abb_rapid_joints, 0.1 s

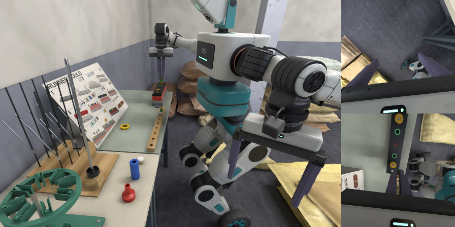R joints 96 72 -74 136 -72 103 -8, 296 -270 175, 0 0 -100, -96 27 0, 8. L joints 106 126 -90 127 -90 106 -134, 180 520 116, 0 0 -100, 71 -71 0, 128. Torso joints 234. Base. Camera 450 772 450, -18 -88 -44, -98 19 1
T_ROB_R: MoveAbsJ [96.3,71.9,-73.8,136.2,-72.4,103.4,-7.5], vmax, fine, tool0;
T_ROB_R: g_MoveTo 7.7;
T_ROB_L: MoveAbsJ [106.0,126.1,-90.1,126.9,-89.9,105.7,-134.2], vmax, fine, tool0;
T_ROB_L: g_MoveTo 128.0;
Set_torso [233.6];
Set_base [0.0,0.0,0.0];

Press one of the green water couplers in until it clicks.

T_ROB_R: MoveAbsJ [95.4,81.9,-72.1,134.7,-72.8,106.0,-18.8], vmax, fine, tool0;
T_ROB_R: g_MoveTo 0.0;
Set_base [-0.1,0.0,0.0];
